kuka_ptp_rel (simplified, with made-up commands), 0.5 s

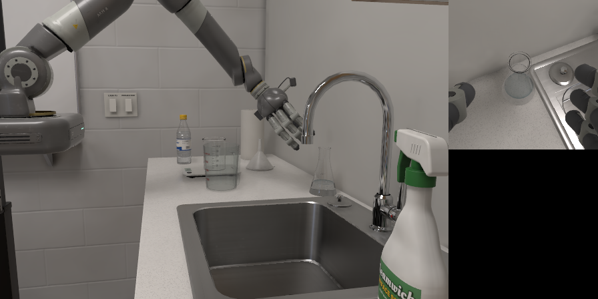R joints -10 43 8 91 114 -40 23, 814 85 1095, 63 -31 -71, -44 -90 0, 109, tips 0 -67 176, 30 65 178, 0 65 178, -30 65 178. Torso joints 885. Camera 369 -994 1229, 18 97 -16, 98 -18 0

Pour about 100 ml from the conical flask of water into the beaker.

PTP_REL {A1 -0.24, A2 6.93, A3 -1.95, A4 -4.66, A5 -4.16, A6 2.59, A7 2.62}
GRIP(95.7)
SET_thumb({thumb_x 0.0, thumb_y 6.7, thumb_z 0.1})
SET_index({index_x 0.0, index_y -7.9, index_z 0.0})
SET_middle({middle_x 0.0, middle_y -9.0, middle_z -0.3})
SET_ring({ring_x 0.0, ring_y -7.8, ring_z 0.0})
